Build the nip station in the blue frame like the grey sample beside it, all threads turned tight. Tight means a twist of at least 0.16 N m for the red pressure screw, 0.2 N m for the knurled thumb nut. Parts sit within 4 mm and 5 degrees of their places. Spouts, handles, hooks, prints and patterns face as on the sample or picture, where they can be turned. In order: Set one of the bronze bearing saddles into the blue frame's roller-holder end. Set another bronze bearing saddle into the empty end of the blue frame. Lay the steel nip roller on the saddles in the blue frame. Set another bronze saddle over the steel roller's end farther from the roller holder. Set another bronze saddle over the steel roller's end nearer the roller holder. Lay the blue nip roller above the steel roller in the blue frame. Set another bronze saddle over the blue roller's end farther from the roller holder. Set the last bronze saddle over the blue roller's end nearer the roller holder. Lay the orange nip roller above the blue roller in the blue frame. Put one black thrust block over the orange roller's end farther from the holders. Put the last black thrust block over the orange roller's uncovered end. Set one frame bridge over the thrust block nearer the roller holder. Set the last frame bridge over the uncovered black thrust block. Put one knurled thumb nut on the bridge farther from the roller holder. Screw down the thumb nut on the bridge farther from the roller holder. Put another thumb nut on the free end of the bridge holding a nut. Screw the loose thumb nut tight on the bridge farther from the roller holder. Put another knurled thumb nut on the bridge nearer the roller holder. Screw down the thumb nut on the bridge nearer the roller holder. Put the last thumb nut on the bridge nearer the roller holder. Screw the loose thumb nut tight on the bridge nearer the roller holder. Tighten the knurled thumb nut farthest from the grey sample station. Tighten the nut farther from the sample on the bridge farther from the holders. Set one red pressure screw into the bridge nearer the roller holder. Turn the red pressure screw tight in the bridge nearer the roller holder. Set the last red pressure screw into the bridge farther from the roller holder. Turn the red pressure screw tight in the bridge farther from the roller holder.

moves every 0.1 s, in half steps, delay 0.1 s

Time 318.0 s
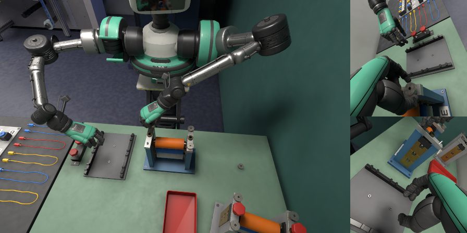C552 R413675350500600500600500491034t515522624i524571625m506571625r490540566l479539560e360612424 L477659363501600500596499530016t516474624i515430625m507456567r490460560l479460554e574572383

L498500499502430501500e496528478
L497498497500432503500t500501500i501501500e492542469
L498500499500440500500t500497500i501505499m501500500r499500500e491562461
L501500498500472500500t501492498i502510497m500500497r500500497l501499498
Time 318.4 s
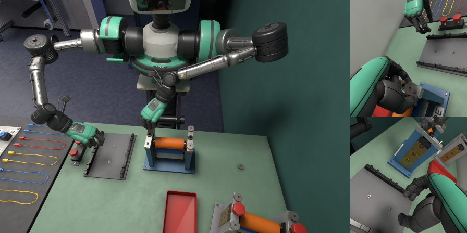C552 R414674350500600500600500491034t515522624i524571625m506571625r490540566l479539560e360611424 L476659363500600500571500571013t515472624i515432626m506457574r490460566l478461559e573578378

L503498500500516500500t501486497i501515496r500500497l501499497
L504498501498552499500t501488496i501513496m500500497r500500497
L504500501498574499500t500487496i501514496m500500497r500500497l501500498e529486525
L504500501500580500500i502515496m500500497r500500497l500500498e515466526
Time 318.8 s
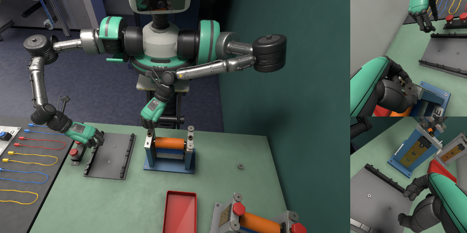C552 R413675350500600500600500491034t515522624i524571625m506571625r490540566l479539560e360611424 L476659363500600500574500567009t517469624i515434625m506456571r490460563l479460557e576584377

L504498498499572502500t498489497m500500497l500500498e505478515
L503498497499566502500m500500497r500500497l500500498
L503498497502568501500
L504500495502572501500m500500497r500499497l500499498
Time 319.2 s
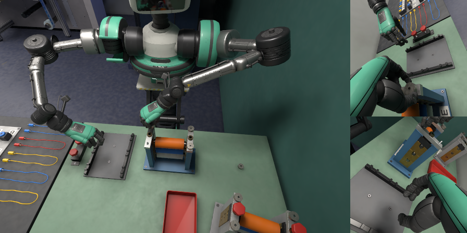C552 R413674350500600500600500491034t515522624i524571625m506571625r490540566l479539560e360611424 L476659363501600499598499519009t517469623i515434625m506456567r490460560l479460554e579581380

L504500495499572502500t499493498i501509498m500500499r500500499
L501498496499564502500t500499500i500502500m500500501r500500501l500500501
L500498497502540501500t500501500i500500499e477486490
L500498497502498501500t500502500i500499500
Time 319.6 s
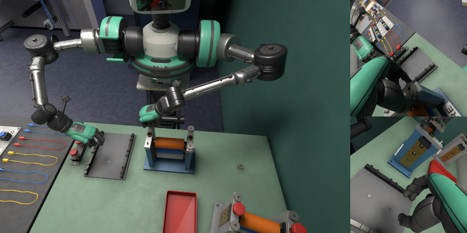C552 R414674350499600500600500491034t515522624i524571625m506571625r490540566l479539560e360611424 L477659363500600499595499469009t517469624i515433625m506456565r490460558l478460553e577591375

L498498499500462500500t499502500i500498500
L500498500499442502500t499503500i500498500
L499498502499436502500
L499498502500438500500e481428531
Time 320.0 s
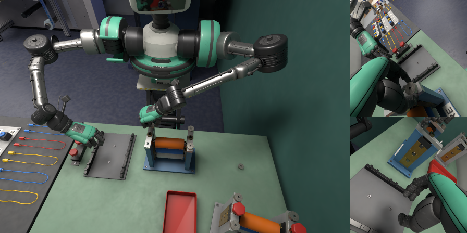C552 R414674350500600500600500491034t515522624i524571625m506571625r490540566l479539560e360611424 L477659363500600500599500488013t517472624i515431625m506456566r490460559l478460554e577582378

L499498502501442498500t500502500m500500503r500500502l500500502e490460521
L497500503502446501500t499503500m500500505r500500503l501501502e498486509
L499500502502444501500t499498500i501503500m500500507r500500506l501501505e501502498
L500498500500436500500i500504500e500518487
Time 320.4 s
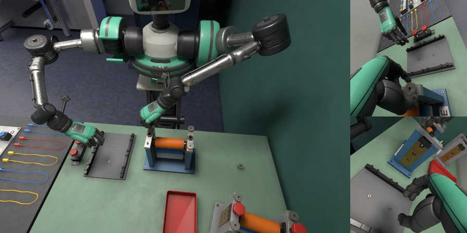C552 R413675350500600500600500491034t515522624i524571625m506571625r490540566l479539560e360612424 L476660363501600500595499531016t516474624i515430625m506457569r490460561l478461555e574572383

L501500498500428500500l500500503e494532476
L500498497500432500500t500501500i500502500e491544468
L498498499500444500500t500496499i501507498m500500499r500500499l500499499e493562462
L500500500499482502500t501491498i502511497m500500497r500500497l500500497
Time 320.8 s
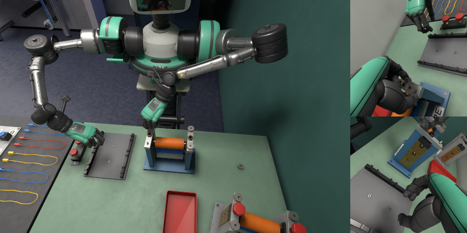C552 R414674350500600500600500491034t515522624i524571625m506571625r490540566l479539560e360612424 L476659363500600500569500572013t515472624i515432625m507457574r490460566l479461559e573579378

L503500500500524500500t501487497i502514496l501500497e519502509
L503500500500556500500m500500497r500500497l501500497
L503500503500576500500t500488497i502514497m500500497r500500497e529484525
L503500503500580500500t499488497m500500497l500500498e513474522
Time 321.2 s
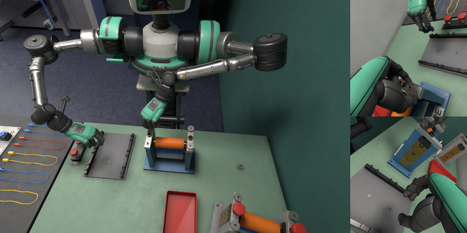C552 R414674350500600500600500491034t515522624i524571625m506571625r490540566l479539560e360611424 L476659363500600500571500570009t517469623i516434625m507457571r491460563l479461557e576583378

L501498498500572500500t500490497i502515496m500500497r499500497l500500498
L501500498499566502500i502516495m500500497l500499498
L501500498499568502500i501513496m500500497r500499497l500499498
L504500498500572500500t500490497m500500497r500499498l500499498e501556477
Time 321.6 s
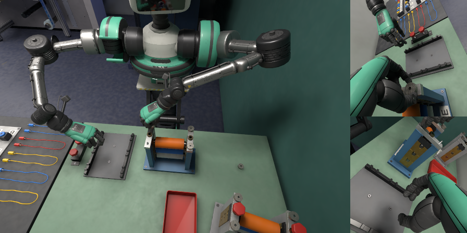C552 R413675350500600500600500491034t515522624i524571625m506571625r490540566l479539560e360612424 L476659363501600500599499516009t516469624i516434625m507456567r490460559l479460554e579583379

L504500498500570500500t500495499i501506499m500500499r500500499l500500499e484530478
L501500498500560500500t500501500i501501500m500500502r500501501l500501501
Li501500500m500500502e478488492
L500500500499488502500t500502500i501499500
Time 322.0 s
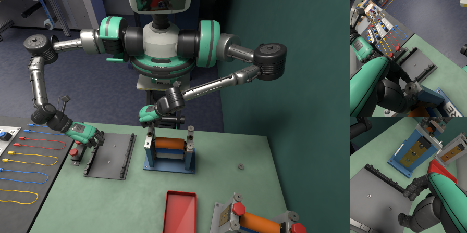C552 R414674350500600500600500491034t515522624i524571625m506571625r490540566l479539560e360611424 L477659363500600500596500472009t516469624i515433625m507456564r490460557l478460552e577591375

L500498500499456502500t499502500i500498500
L500498503500442500500t500503500i500498500
L500498503500436500500t500502500
L499498502500438500500e482432530
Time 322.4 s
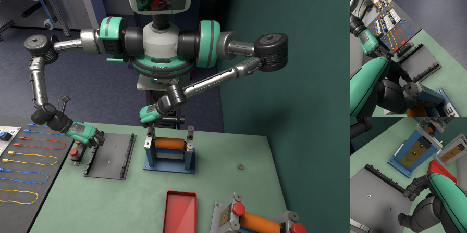C552 R414674350499600500600501491034t515522624i524571625m506571625r490540566l479539560e360612424 L477659363500600500600500491013t516472624i516431625m507456566r490460559l478461553e576581378

L499498502500444500500e491468516
L499500502502446501500e498490506
L499500502502442501500t499498501i499504500m499500508r500499507l501500506e498506496
L500500500500434500500e497520485
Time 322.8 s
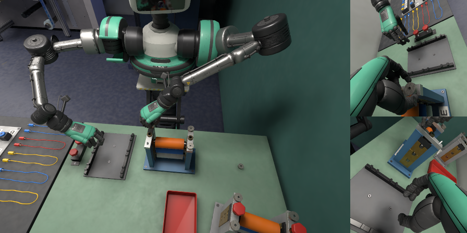C552 R413674350500600500600500491034t515522624i524571625m506571625r490540566l479539560e360611424 L477659363500600500594500534015t516473624i516430625m507456566r490460559l478461553e574572383

L498498499500428500500i499505500e494536474
L498498499500434500500t500498499i501504499e490552465
L498500499500448500500t501493498i502509498m500500498r500500498l500500498e493564462
L501500498500470500500t499500500i500504500m500500501r500500501l500500501
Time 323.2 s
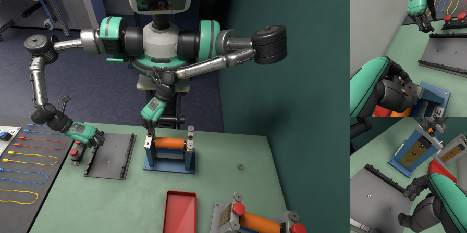C552 R414675350500600500600500491034t515522624i524571625m506571625r490540566l479539560e360612424 L476659363500600500567500574012t515471624i515432626m506457574r490459565l479461559e573580378

L504500498t500498500i500504499m500500501r500500501l500500501e499516492
L503500500500498500500t500492498i500509497m500500499r500500499l500500499
Lt501487496i501513496m500500497r500500497
Lt501490497i501511497l501500497
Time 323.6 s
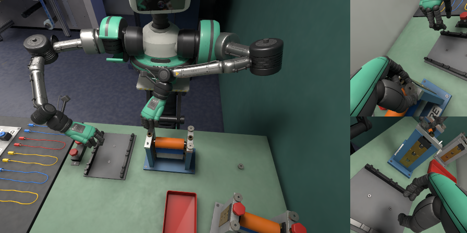C552 R413674350500600500600500491034t515522624i524571625m506571625r490540566l479539560e360611424 L476659363500600500557500582010t515470624i516434625m506457574r490459565l479461559e572586374

Lt500493498i501508498
Lt500498500i500503500m500500501r500500501l500500501
Lt500501500i500499500m500500502
Lt500502500i500499500
Lt500502500i500498500r500500501
Lt500503500i500498500
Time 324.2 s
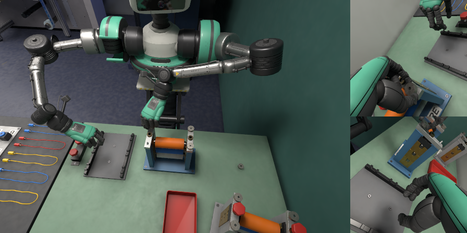C552 R414674350500600500600500491034t515522624i524571625m506571625r490540566l479539560e360611424 L476659363500600500557500582012t516471624i516432626m506457573r490460564l479461558e572586374

L503500500t500507500i500494500
Lt499508500i499493499r500500501l500500501
Li499496500m500500501
Lt499504500
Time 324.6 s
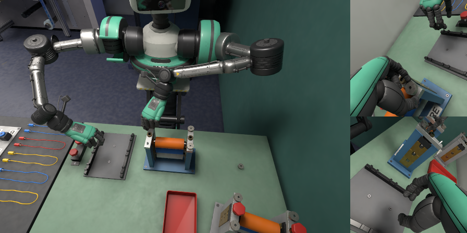C552 R414674350500600500600500491034t515522624i524571625m506571625r490540566l479539560e360611424 L476659363500600500557500582022t515478624i515426625m506457573r491460565l478461559e573585374

hold
hold
L500500500500504500500r500500501
L500498500500522500500e512484513
L500498500500542500500
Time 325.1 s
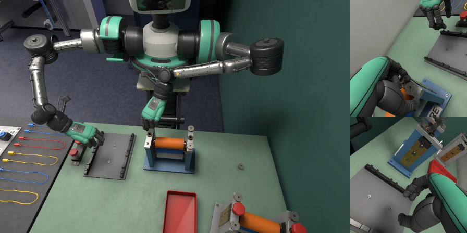C552 R414674350500600500600500491034t515522624i524571625m506571625r490540566l479539560e360611424 L476659363500600500558500582025t515481624i515425626m506457574r491460566l478461559e573585375

L500498500499552502500
L503500500500552500500
L503500500500552500500
L500500500499550502500e509492511
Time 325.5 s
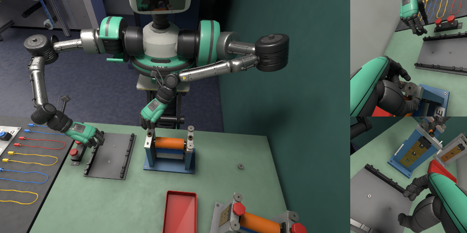C552 R414674350500600500600500491034t515522624i524571625m506571625r490540566l479539560e360612424 L476659363500600500582500557025t515481624i515425626m506457574r491460566l478461559e578584378

L500498500499532502500
hold
hold
hold
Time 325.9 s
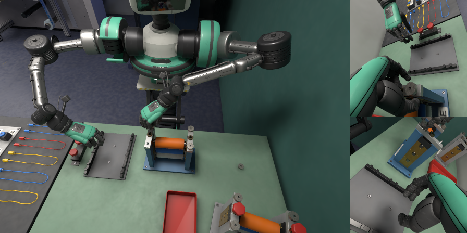C552 R414674350500600500600500491034t515522624i524571625m506571625r490540566l479539560e360612424 L476659363500600500593500536025t515481624i515425626m506457574r491460566l478461559e580583380

L500488500
L500474500
L500450500
L500426500
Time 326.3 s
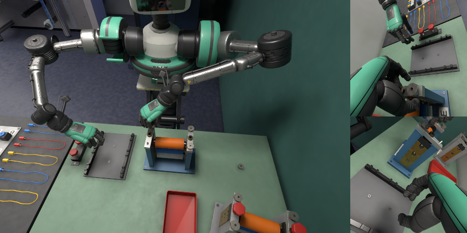C552 R414674350500600500600500491034t515522624i524571625m506571625r490540566l479539560e360612424 L476656363500600500593500536025t515481624i515425626m506457574r491460566l478461559e580582381

L502406501
L500398503e511480520
L500404503
L500418500
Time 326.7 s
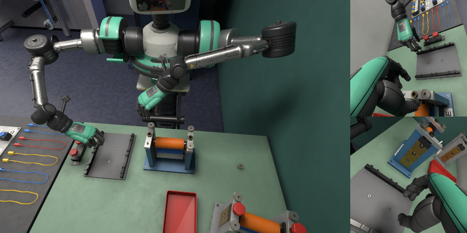C552 R414674350500600500600500491034t515522624i524571625m506571625r490540566l479539560e360611424 L476638363500600500593500536025t515481624i515425626m506457574r491460566l478461559e583577385

L500442500
L500464500
L500484500
hold
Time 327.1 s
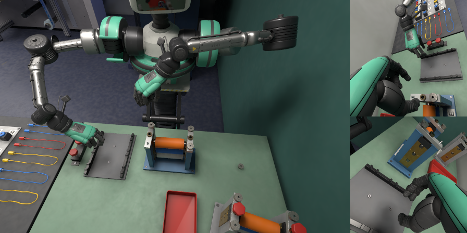C552 R414674350500600500600500491034t515522624i524571625m506571625r490540566l479539560e360611424 L476624363500600500593500536025t515481624i515425626m506457574r491460566l478461559e583574388

hold
Ri500501500
Rt500496501i499505501m500496498
Rt500486502i497517502m499483487
Rt500475501i495525501m499474469
Rt500473498i493524498m500477460
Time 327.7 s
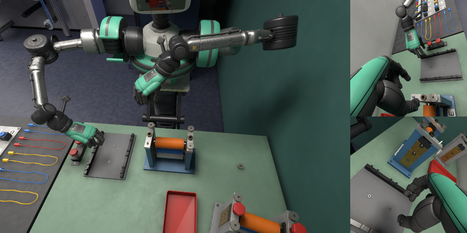C552 R414674350500600500600500491039t515517625i523578627m506565621r490540566l479539560e360611424 L476624363500600500593500536025t515481624i515425626m506457574r491460566l478461559e583574388

Rt500479497i494518496m501490468
Rm501498480
hold
Rm500500495
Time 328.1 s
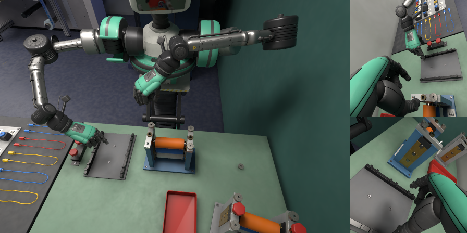C552 R414674350500600500600500491069t515489623i516603625m506543579r490540566l479539560e360611424 L476624363500600500593500536025t515481624i515425626m506457574r491460566l478461559e583574388

R502498501t500506501i500497501 L502498501
R509492502500498500500t500512502i500491502m500500499 L506494505
R520484504500496500500t500516501i500489501 L514490512
R539472507500492500500t500513500i500488500 L526482522
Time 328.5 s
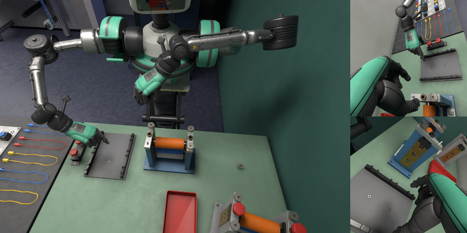C552 R414674350500600500600500492064t515494624i515602625m506543574r490540566l479539560e360611424 L477624363500600500593500536025t515481624i515425626m506457574r491460566l478461559e583574388

R557460510500488500500t500510500i500489500 L538474533
R573452513500484500500t500510500i500488500 L549468545
R585448515500482500500t500507500i500487500 L556462551
R592450516500482500500i500489500 L553464549
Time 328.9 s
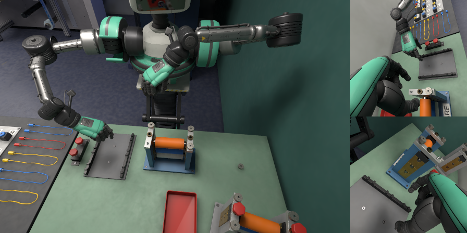C552 R426666352499600500600501500041t515509625i515586626m506543574r490540566l479539560e361610420 L484618370500600500593500536025t515481624i515425626m506457574r491460566l478461559e591575395

R593456517501482498500t500503500i500495500e522482447 L543470539e535522533
R595464519501480498500i500497500e528482443 L530480526
R596470517500480500500t500503500e534480437 L517488514
R599476517500478500500t500504500 L508494507
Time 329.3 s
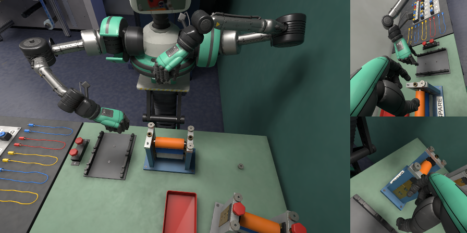C552 R446656356499600500599501515030t515514625i515576625m506543574r490540566l479539560e366607409 L494612379500600499593501537025t515481624i515425626m506457574r491460566l478461559e599579403

R599482517501480498500i500496500
R591488517500482497500t501509499i501490499m500500498r500500498l500501498
R576498516500484497500t500501500i500501500m500500501r499500500l500501500
R553500512498488499500m500500501r500500501e536492465
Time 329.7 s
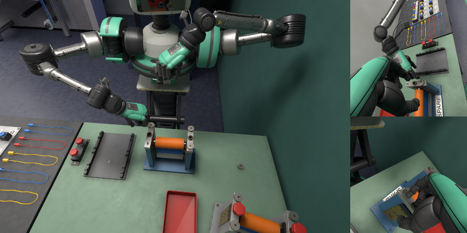C552 R467652360499600500595501530023t515519624i516572625m506543574r490540566l479539559e376604394 L495611379500600500593500536025t515481624i515425626m506457574r491460566l478461559e600580404

R533500507500494500500r500500501
R516500503
R504502501501498498500l501499500
hold
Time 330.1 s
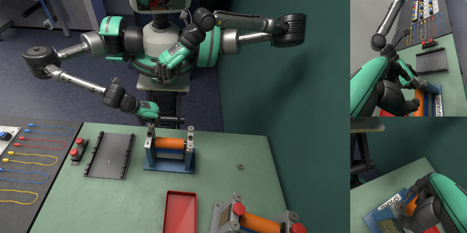C552 R476653362499600500594501535026t515519625i516575625m506543574r490540566l478540560e382603389 L495612379500600500593500536025t515481624i515425626m506457574r491460566l478461559e600579404

hold
hold
hold
R499502502
R499506502
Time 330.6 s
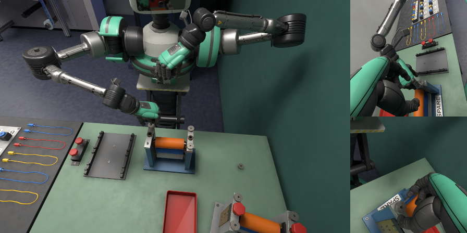C552 R476653361500600501593500536026t515518625i516575625m506543574r490540566l479539560e382603389 L495611379500600500593500536025t515481624i515425626m506457574r491460566l478461559e600579404

R500510500
R500512500
R500512500
R500510500
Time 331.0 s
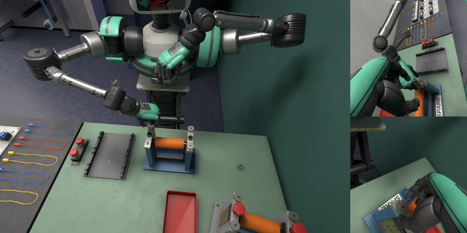C552 R476655362500600501593500536026t515518625i515575625m506543574r490540566l479539560e382604389 L495611379500600500593500536025t515481624i515425626m506457574r491460566l478461559e600579404

R500510500
R500510500
R500510500
R500508500
